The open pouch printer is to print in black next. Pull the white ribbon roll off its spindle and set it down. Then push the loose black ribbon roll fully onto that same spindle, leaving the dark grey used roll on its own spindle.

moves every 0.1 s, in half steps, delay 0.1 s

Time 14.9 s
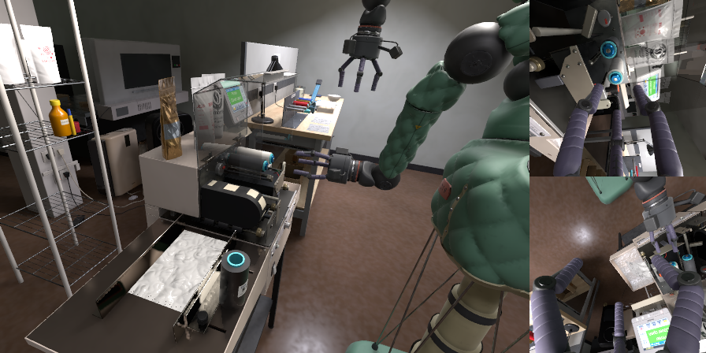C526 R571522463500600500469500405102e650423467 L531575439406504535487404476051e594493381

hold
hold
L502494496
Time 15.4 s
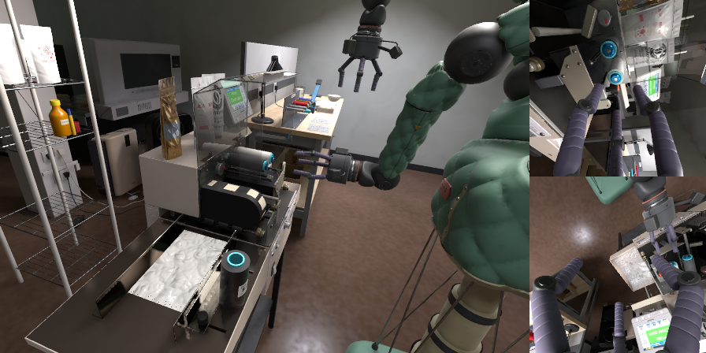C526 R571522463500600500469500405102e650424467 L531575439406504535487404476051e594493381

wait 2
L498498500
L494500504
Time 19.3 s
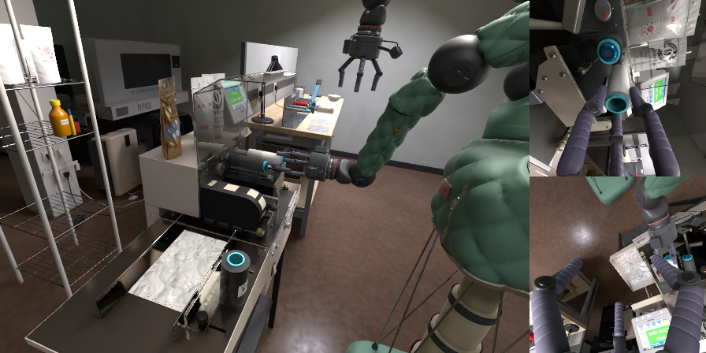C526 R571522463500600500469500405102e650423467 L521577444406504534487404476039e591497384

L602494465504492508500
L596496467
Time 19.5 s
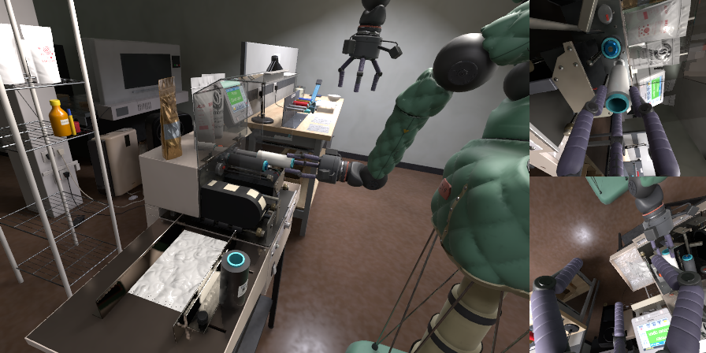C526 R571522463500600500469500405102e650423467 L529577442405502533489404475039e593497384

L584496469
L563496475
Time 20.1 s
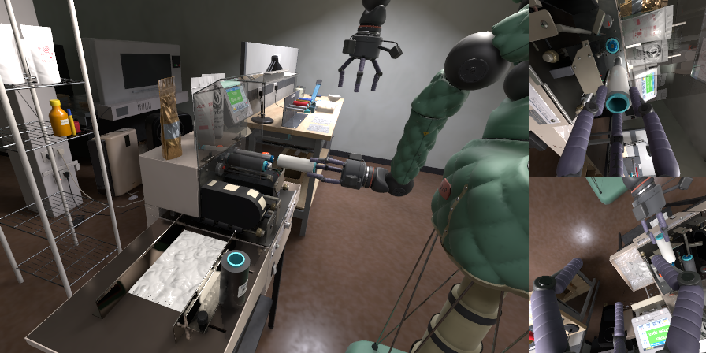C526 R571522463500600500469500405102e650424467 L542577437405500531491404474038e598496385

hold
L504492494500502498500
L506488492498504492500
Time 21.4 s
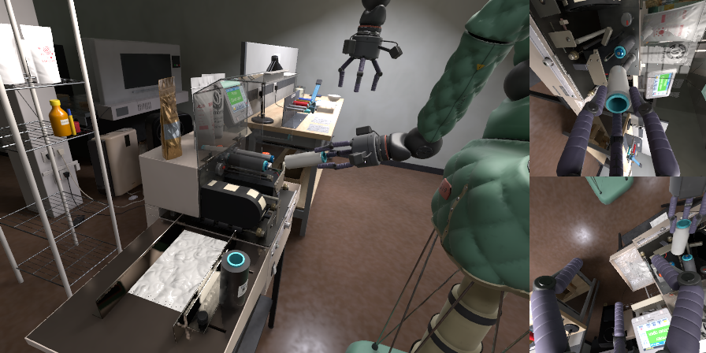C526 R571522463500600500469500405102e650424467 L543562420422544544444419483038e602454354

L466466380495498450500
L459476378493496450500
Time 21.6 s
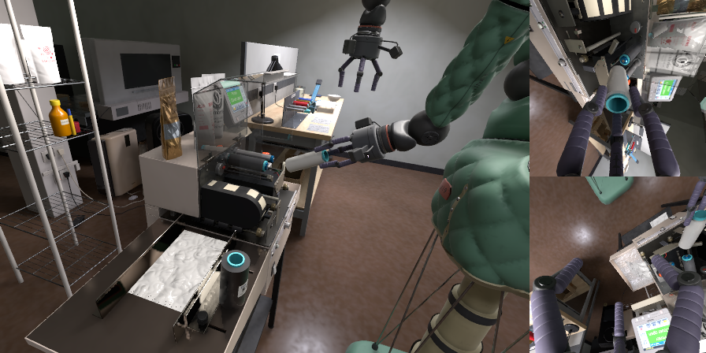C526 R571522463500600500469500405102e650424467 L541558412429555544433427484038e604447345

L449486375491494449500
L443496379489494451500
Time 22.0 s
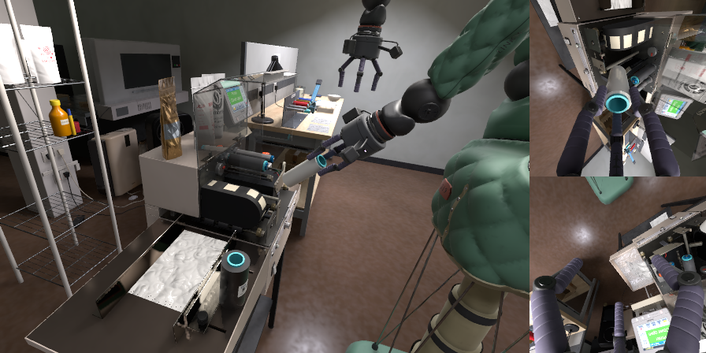C526 R571522463500600500469500405102e650424467 L533557393446574540416447485038e605441334

L456512429488498471500e435490478
L454516433488498471500e429498482
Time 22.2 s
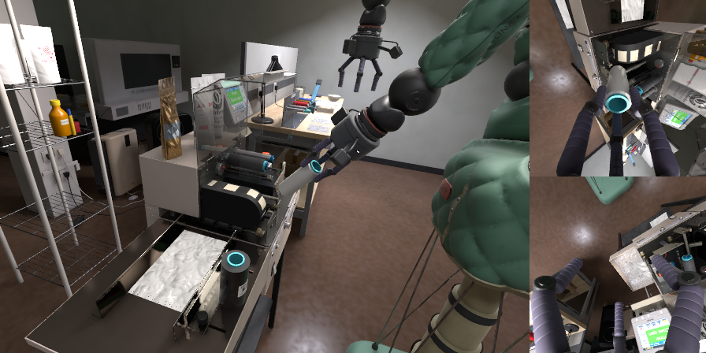C526 R570522463500600500469500405102e650423467 L529558387454581537412455486038e600439332

L442526431486500467500
L430538428482502461500
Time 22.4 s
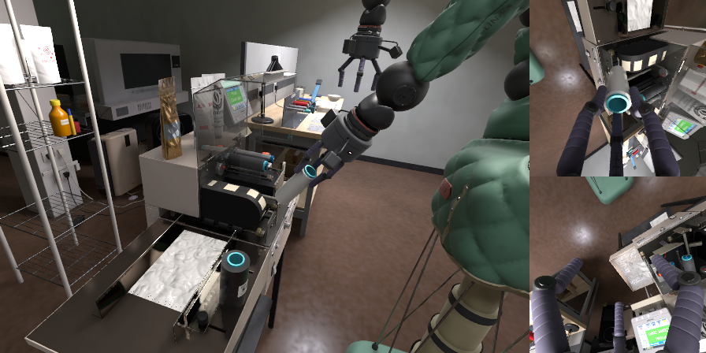C526 R570522463500600500469500405102e650424467 L525559382460585534408462488038e595439331

L420546430476504459500
L415554441472504458500
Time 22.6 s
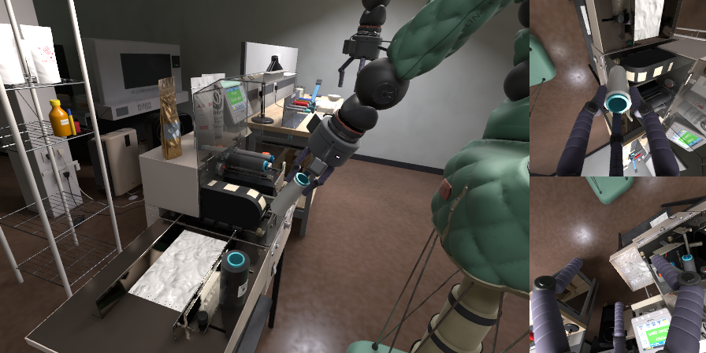C526 R571522463500600500469500405102e650424467 L521562377468589531405470489038e591441331

L414562455470506460500
L417566471470506464500
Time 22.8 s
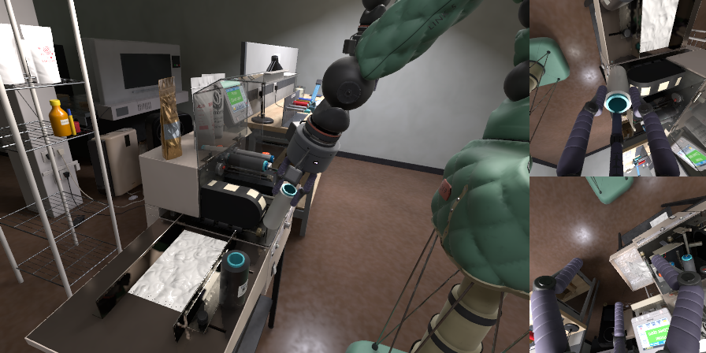C526 R570522463500600500469500405102e650424467 L514566372479594526402481493038e584447332

L429570486472506468500
L444572497475504477500
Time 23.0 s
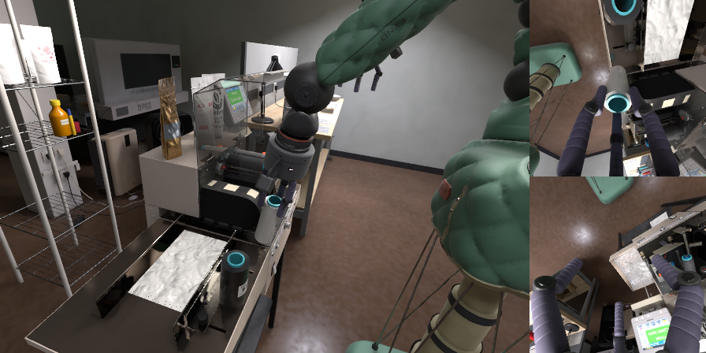C526 R570522463500600500469500405102e650424467 L507572369491598518400491496038e576455335

L466570502483502485500
L486562505
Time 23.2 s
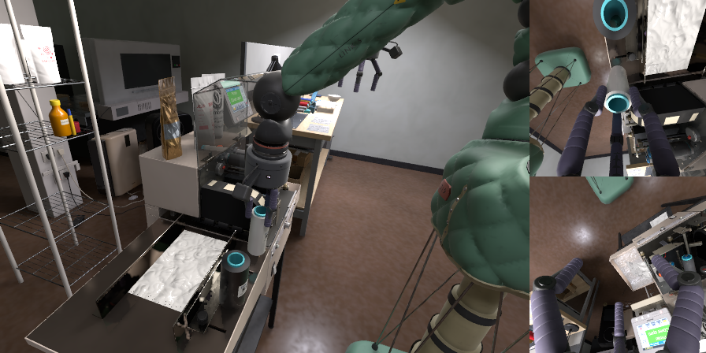C526 R570522463500600500469500405102e650424467 L501578368499599511400499497038e569464339

L498546504
L502532502
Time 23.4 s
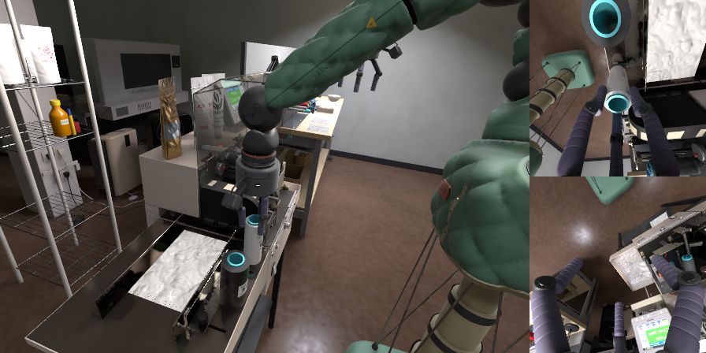C526 R570522463500600500469500405102e651424467 L499585369502600507400502498038e565471342

L502518502
L502512502
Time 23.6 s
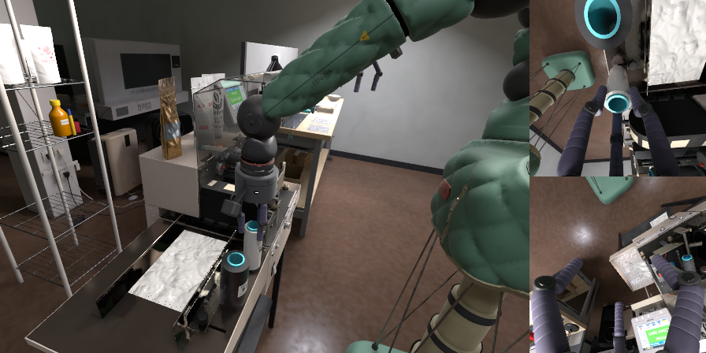C526 R571522463500600500469500405102e651424467 L499587369502600507400502498038e564473343

L502504502
hold
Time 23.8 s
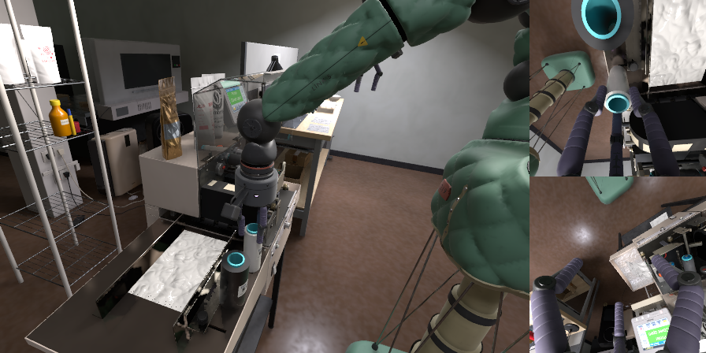C526 R571522463500600500469500405102e650424467 L499588369502600507400503498038e564474343

hold
L504502502500500502515
hold
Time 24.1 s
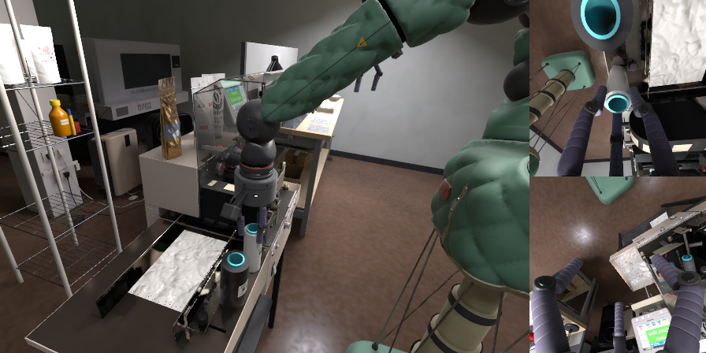C526 R571522463500600500469500405102e650424467 L499588369502600507400503498038e564474343

hold
hold
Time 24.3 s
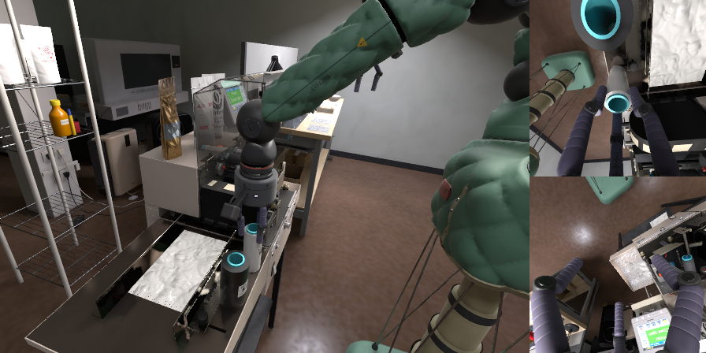C526 R571522463500600500469500405102e650424467 L499588369502600507400502498039e564474343

L502496500
hold
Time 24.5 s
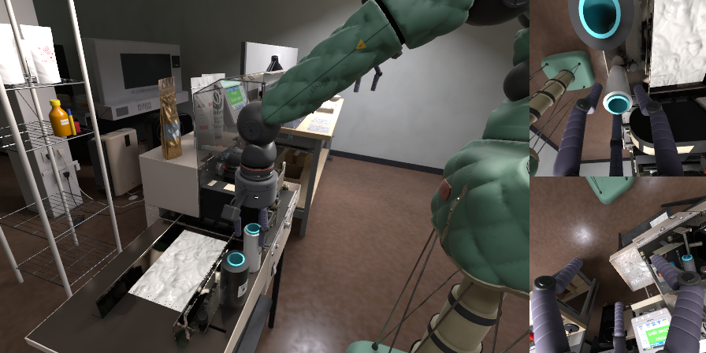C526 R570522463500600500469500405102e650424467 L499589369502600507400502498053e564474343

L502492500
L502486500
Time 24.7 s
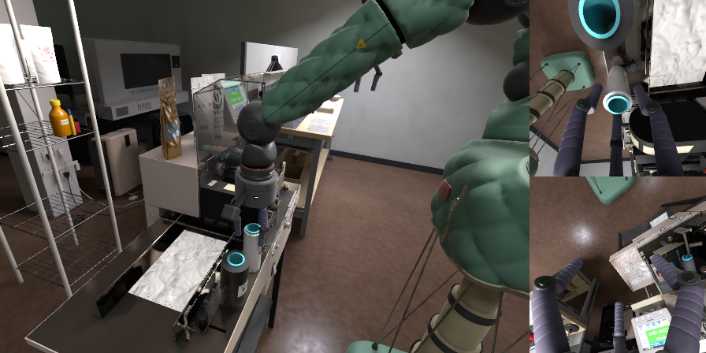C526 R570522463500600500469500405102e650424467 L499589369502600507400502498053e564474343

L502474498
L500458494
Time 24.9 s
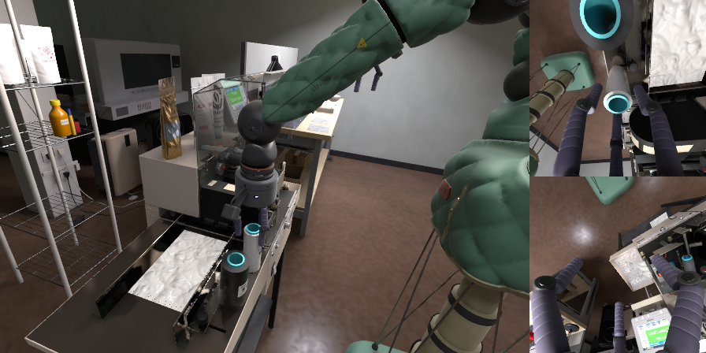C526 R570522463500600500469500405102e650424467 L499588369502600507400502498053e564473343

L497444484500500500504
L492440466
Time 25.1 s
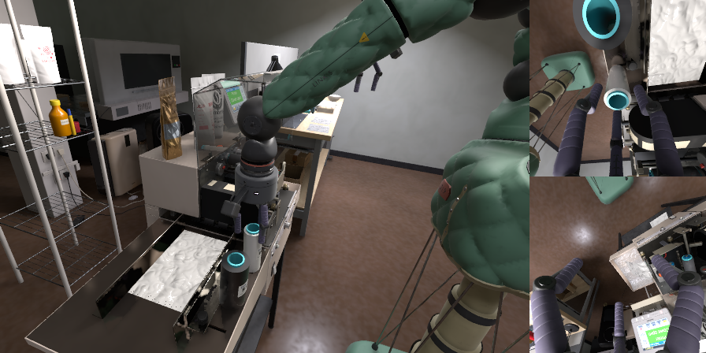C526 R570522463500600500469500405102e650424467 L499586369502600507400502498053e565472342

L485446443500500500513
L478464419
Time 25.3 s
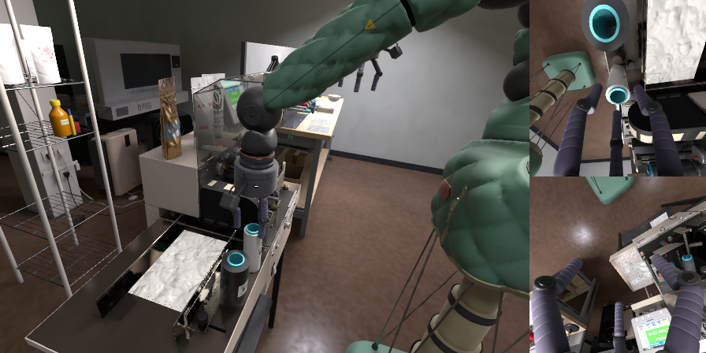C526 R571522463500600500469500405102e650424467 L498580366501600507400502498057e566468340

L473478406498500500511
L473490404
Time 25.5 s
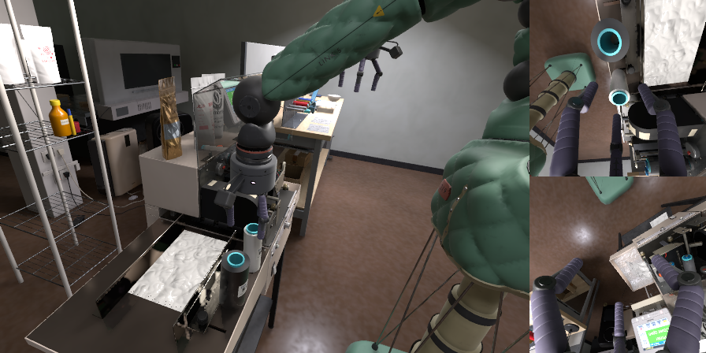C526 R571522463500600500469500405102e650424467 L496577359501600507400502498068e566468337

L476494419
L483496439
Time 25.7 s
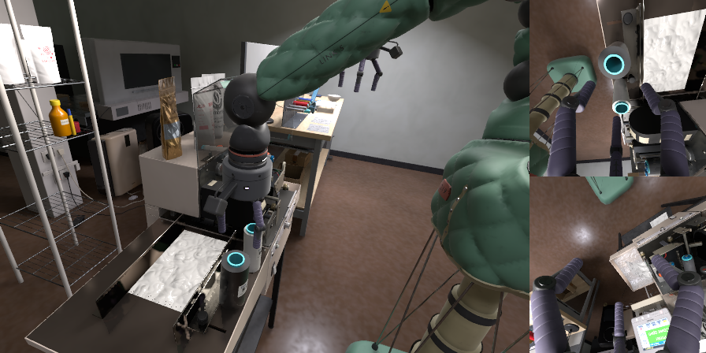C526 R570522463500600500469500405102e650424467 L493577351502600506400502498074e566469334

L490498461
L495496480
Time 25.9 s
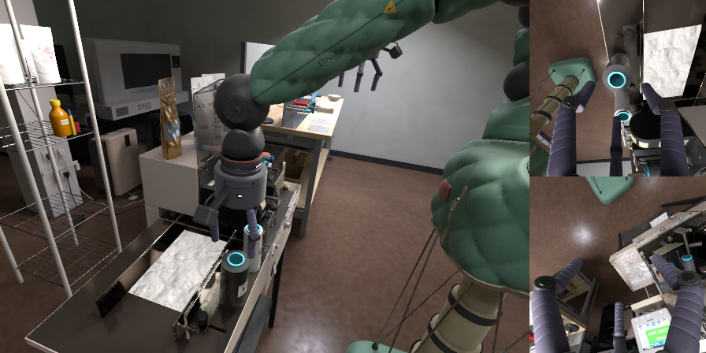C526 R570522463500600500469500405102e650424467 L492577347502600506400502498074e565470333

hold
hold
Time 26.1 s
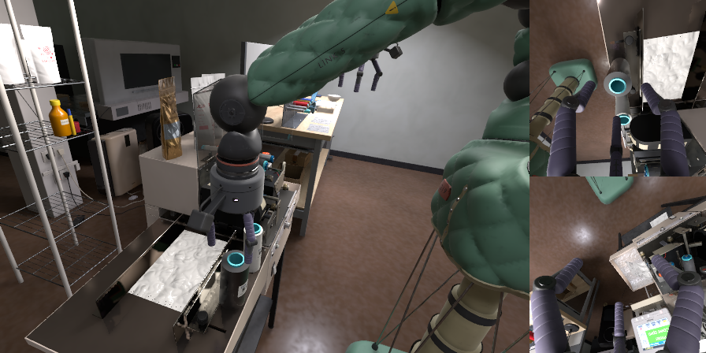C526 R570522463500600500469500405102e650424467 L491577345502600506400502498074e565471332

L504496500
hold
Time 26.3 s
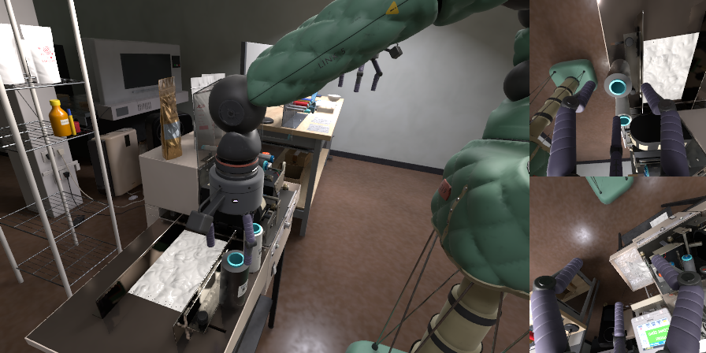C526 R570522463500600500469500405102e650424467 L491577345502600506400502498074e565471332

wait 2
L504496502
L504496504
hold
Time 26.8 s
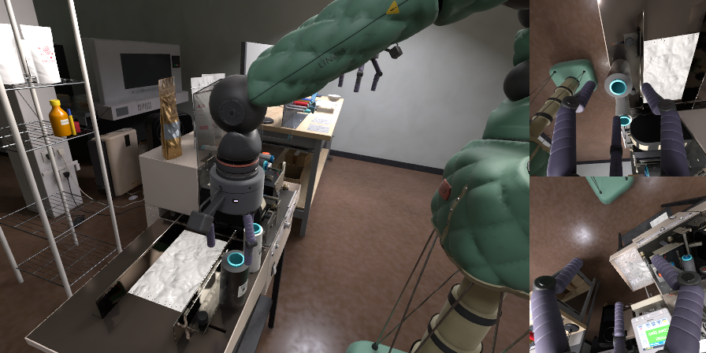C526 R570522463500600500469500405102e650424467 L491577345502600506400502498074e565471332

hold
hold
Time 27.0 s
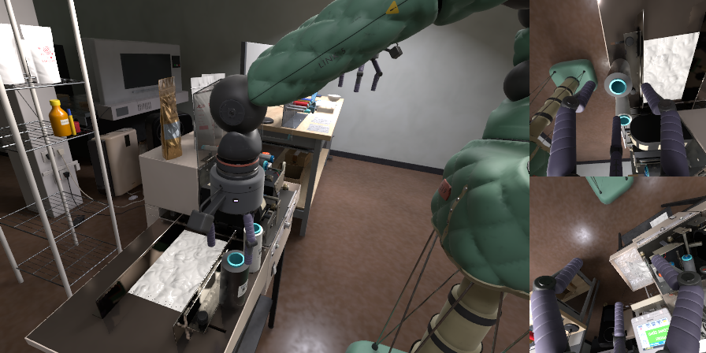C526 R570522463500600500469500405102e650424467 L491577345502600506400502498074e565471332

L504506502502500504500
L506518504503500510500
L506532504503500510500
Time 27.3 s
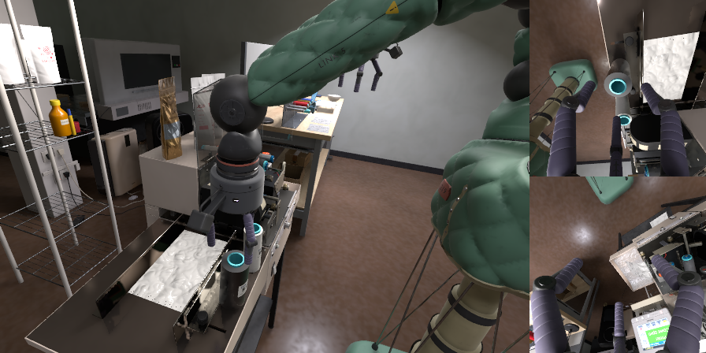C526 R570522463500600500469500405102e650424467 L491577345501600506400501498074e565471332

L504542506503500510500
L502546506
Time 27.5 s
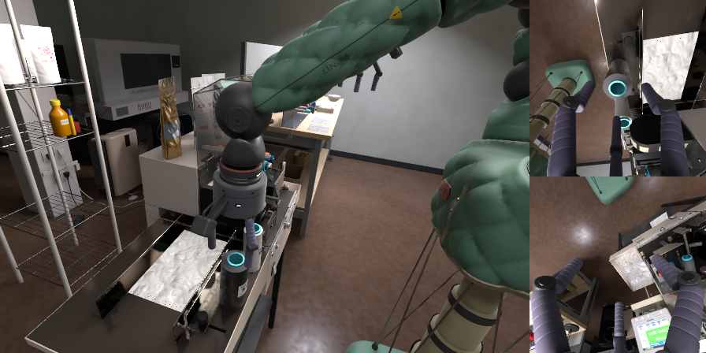C526 R570522463500600500469500405102e650424467 L492580346498600507400498498074e566471331

L502546506
L502534504
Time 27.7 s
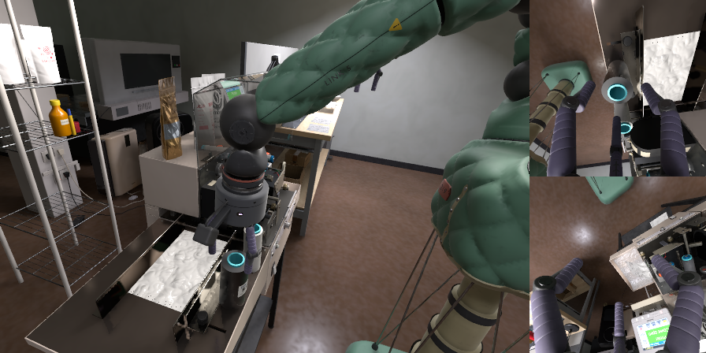C526 R571522463500600500469500405102e650424467 L492585346496600508400496498074e565474331

L502522502
L504512502
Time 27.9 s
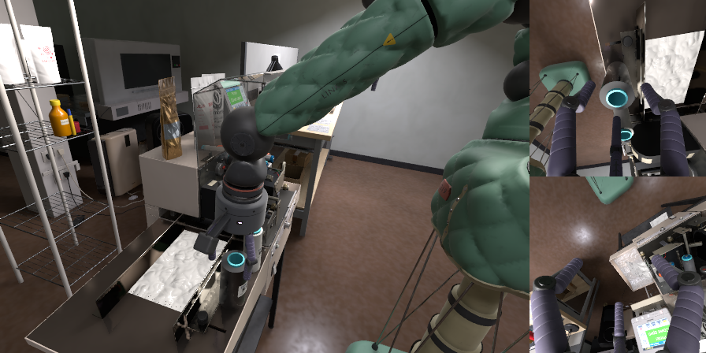C526 R570522463500600500469500405102e650424467 L491588346496600508400496498074e564475331

hold
hold
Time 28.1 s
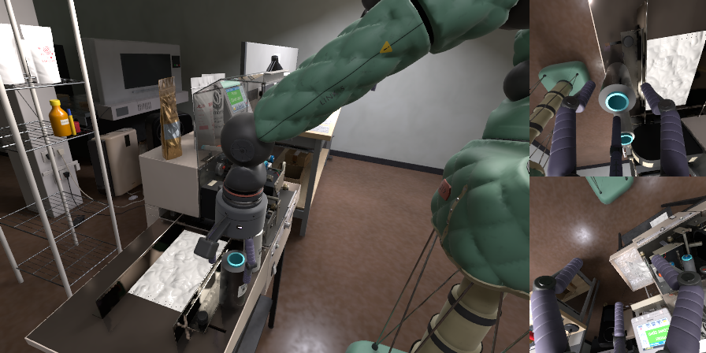C526 R570522463500600500469500405102e650424467 L491589346496600508400496498074e564476331

L502496500500500500460
L502496500500500500460
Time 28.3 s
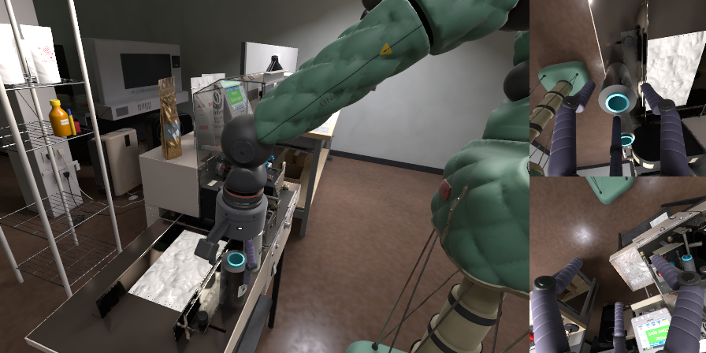C526 R570522463500600500469500405102e650424467 L491589346496600508400496498074e564476331

L502496500500500500460
hold
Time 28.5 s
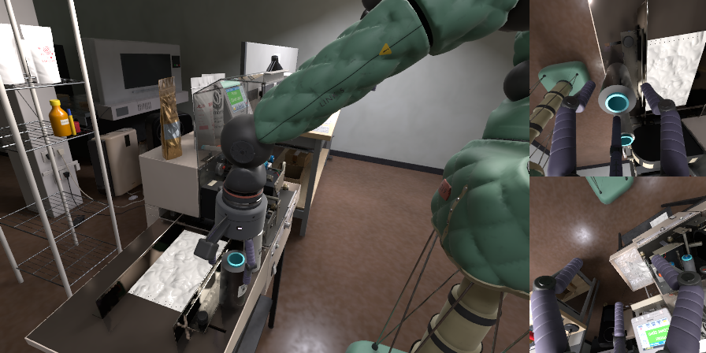C526 R570522463500600500469500405102e650424467 L491589346496600508400496498067e564476331

L504496502500500500460
L504496502500500500460
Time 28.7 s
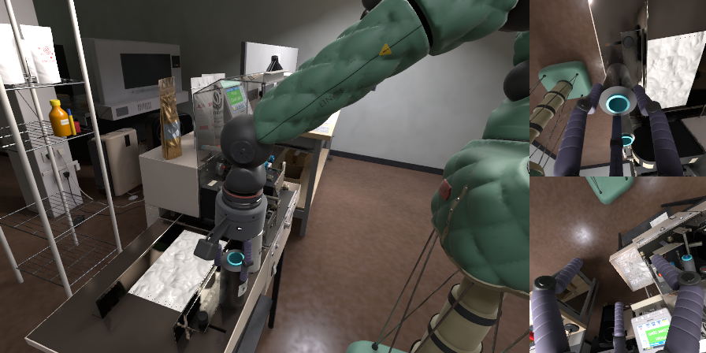C526 R570522463500600500469500405102e650424467 L491589346496600508400496498052e564476331

L504496502500500500490
L504496502500500500490
